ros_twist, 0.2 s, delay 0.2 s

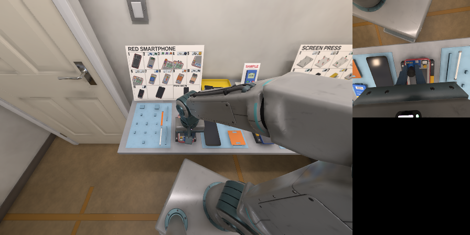R 238 233 51, 4 -8 -100, -43 90 -9, 19. Base. Head 26 55. Camera -12 182 553, 52 25 -82, 44 -90 0

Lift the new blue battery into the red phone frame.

twist: {linear: {x: 0.143, y: -0.108, z: 0.020}, angular: {x: 0.05, y: 0.02, z: 0.00}}
gripper: {position: 0.000}
cmd_vel: {linear: {x: 0.000, y: 0.000}, angular: {z: 0.00}}
head: {pan: 0.00, tilt: 0.00}
